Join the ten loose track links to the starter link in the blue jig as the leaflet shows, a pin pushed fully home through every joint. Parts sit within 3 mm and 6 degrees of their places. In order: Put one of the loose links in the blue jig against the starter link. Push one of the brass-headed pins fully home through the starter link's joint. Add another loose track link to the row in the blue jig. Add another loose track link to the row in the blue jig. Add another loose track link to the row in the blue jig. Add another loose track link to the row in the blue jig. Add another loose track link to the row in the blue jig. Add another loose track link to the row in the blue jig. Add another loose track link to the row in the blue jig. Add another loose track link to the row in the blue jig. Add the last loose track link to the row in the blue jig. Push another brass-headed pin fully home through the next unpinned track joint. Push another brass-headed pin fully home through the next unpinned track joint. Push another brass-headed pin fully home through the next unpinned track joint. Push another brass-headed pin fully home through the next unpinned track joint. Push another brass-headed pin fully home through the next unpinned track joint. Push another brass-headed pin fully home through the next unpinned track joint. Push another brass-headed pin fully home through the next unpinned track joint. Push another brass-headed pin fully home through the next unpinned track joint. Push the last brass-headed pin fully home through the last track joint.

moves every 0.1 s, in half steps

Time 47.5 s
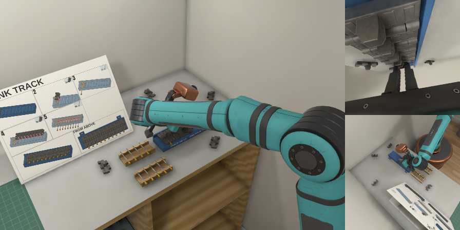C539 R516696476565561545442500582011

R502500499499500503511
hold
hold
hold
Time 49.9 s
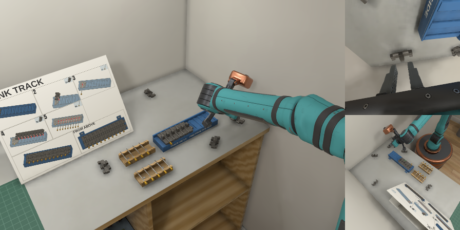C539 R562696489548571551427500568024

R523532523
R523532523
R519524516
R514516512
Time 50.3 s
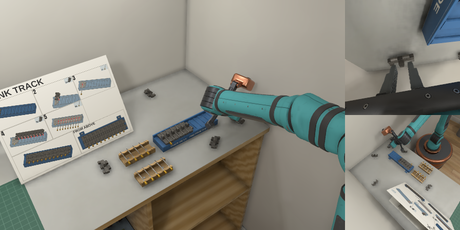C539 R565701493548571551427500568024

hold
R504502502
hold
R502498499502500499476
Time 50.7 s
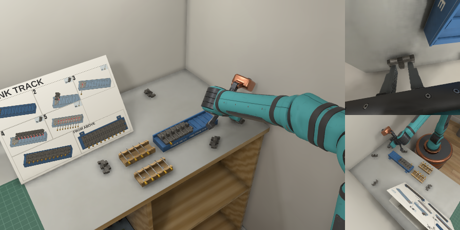C539 R566702493548571551427500568022

hold
hold
hold
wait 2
R496480498501482502500
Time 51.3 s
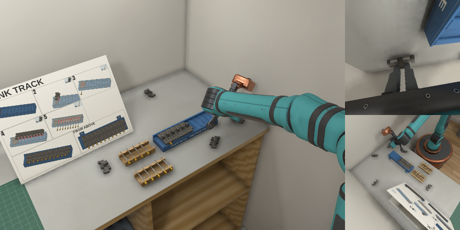C539 R566702493549570552427500568011

R489464497499462503500
R480452494499438503500
R472450489499422503500
R466456486501412502500
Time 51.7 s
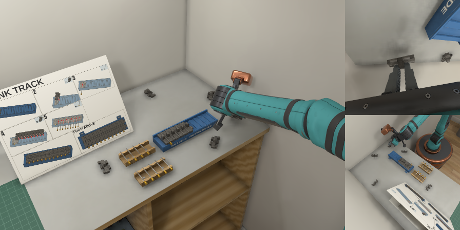C539 R563695493530571563409500542011

R461460482501410502500
R459468483501418502500
R458476486501426502500
R460482489499434503500
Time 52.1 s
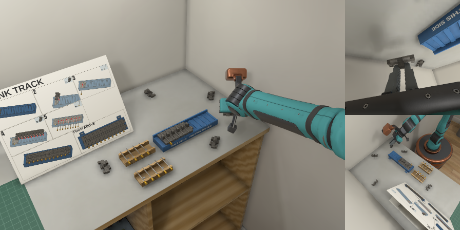C539 R556691490500572570400500499011

R462486491499440503500
R463486490501444502500
R464488491501446502500
R464490491501446502500
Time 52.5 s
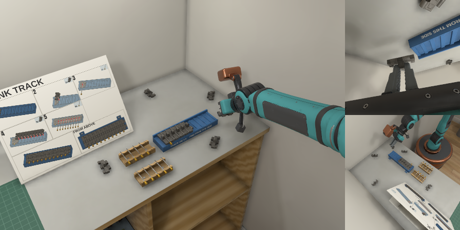C539 R550690489479572566405500469011

R463490492499446503500
R460492492499444503500
R459492490501440502500
R451494488501432502500
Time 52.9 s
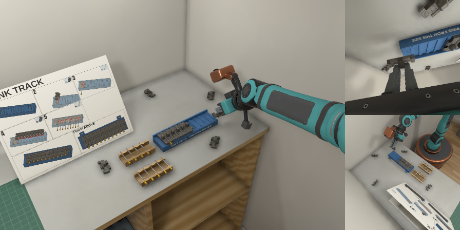C539 R544689488460572556418500442011

R445494487501420502500
R438494484499410503500
R437494482499404503500
R439494481500404504500
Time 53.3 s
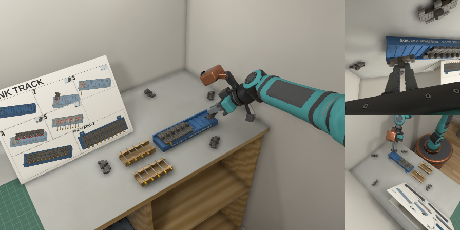C539 R535688485439572532453500412011

R440496478500404504500
R443498479499404503500
R444498478499402503500
R447502478499402503500
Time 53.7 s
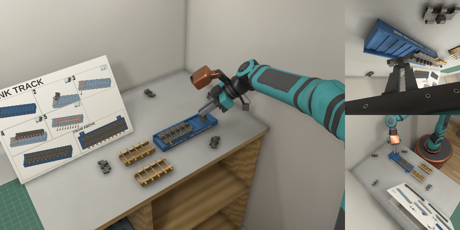C539 R526688482430571498503501400011

R451504478499402503500
R460512480497410502500
R471520483497420502500
R483520487497442502500
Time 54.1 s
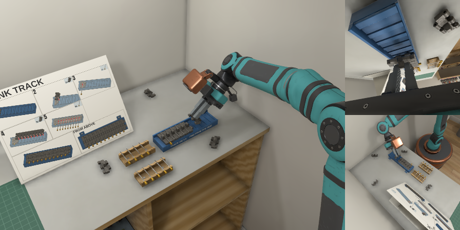C539 R520690479438571466548501412011

R492514491498464501500
hold
hold
hold
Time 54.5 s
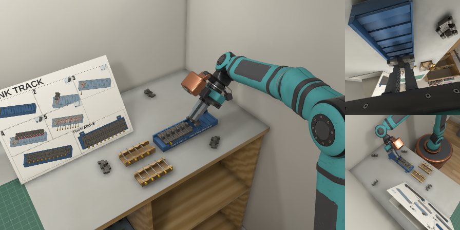C539 R519692479442570459558500418011

hold
hold
hold
R499498498
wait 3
R501506497
R501512497
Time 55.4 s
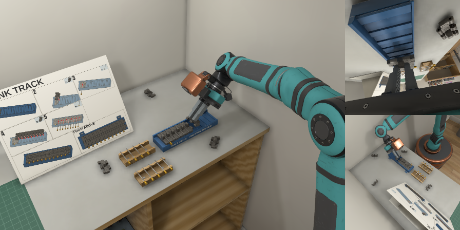C539 R519692479442570459558500418011

R501518497
R499514498
R497510495
R493504493502502499500
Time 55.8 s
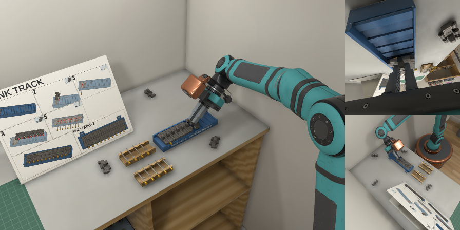C539 R519695478442570459558500418011

R489502490
R490500492
R493502493500500500500
R496506498
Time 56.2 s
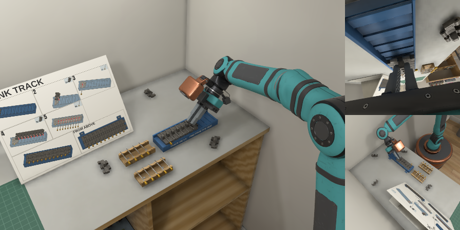C539 R517696477442571460557500418011

hold
hold
hold
R499502498500500500511
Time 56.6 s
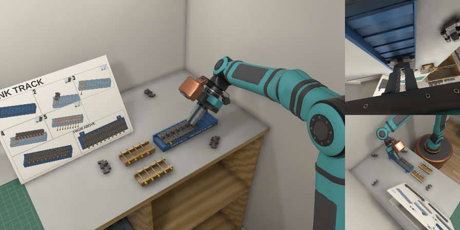C539 R517696477442570459557500418013

hold
hold
hold
R502482499502502496500
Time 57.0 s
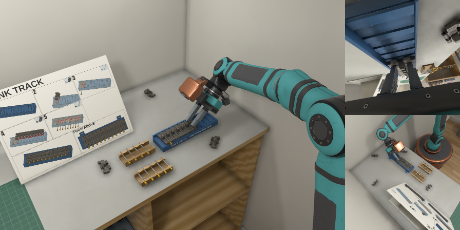C539 R517697477442570459557500418022

R502456503505506492500
R509434527512516481506
R522430564522530463500
R535442603528544446500
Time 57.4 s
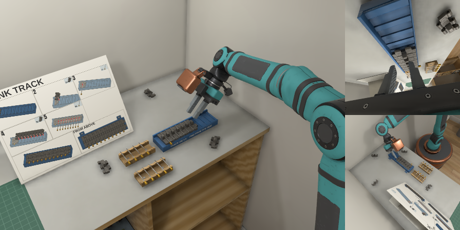C539 R519688483447579469549499413028

R544460630530550435500
R549478646527554429500
R554490650524554427500
R556498649520554425500
